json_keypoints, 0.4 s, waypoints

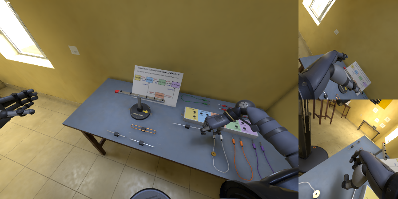R 344 -398 182, -13 12 -98, 17 98 10, 26, tips 16 18 106, 16 75 108, 6 43 74, -10 40 66, -22 39 59. L 456 317 491, 42 -90 -11, -90 -43 4, 96, tips 15 12 123, 21 -106 124, 4 -106 125, -13 -107 122, -28 -104 102. Base. Head -12 45. Camera 129 -17 755, 69 -15 -71, -21 -98 0
{"right": {"points": [359.1, -412.7, 299.8, 340.1, -420.7, 179.4, 348.0, -375.6, 183.9], "thumb": [15.8, 18.2, 106.5], "index": [16.2, 75.5, 107.7], "middle": [6.3, 43.1, 74.2], "ring": [-9.8, 40.0, 66.1], "little": [-21.6, 38.8, 59.5]}, "left": {"points": [405.7, 425.1, 504.8, 404.0, 292.3, 493.7, 508.7, 342.0, 489.1], "thumb": [15.0, 12.0, 123.1], "index": [21.1, -105.6, 124.2], "middle": [4.0, -106.2, 125.3], "ring": [-12.6, -106.9, 121.5], "little": [-28.2, -104.4, 102.2]}, "base": [0.0, 0.0, 0.000], "head": [-0.208, 0.793]}

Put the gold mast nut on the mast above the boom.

{"right": {"points": [291.3, -457.1, 183.0, 295.4, -477.2, 62.4, 281.0, -432.4, 63.7], "thumb": [15.8, 18.2, 106.4], "index": [16.1, 74.7, 106.9], "middle": [6.3, 43.1, 74.3], "little": [-21.4, 38.8, 59.5]}, "left": {"points": [405.9, 425.3, 504.6, 404.2, 292.4, 493.6, 508.9, 342.2, 489.0]}}
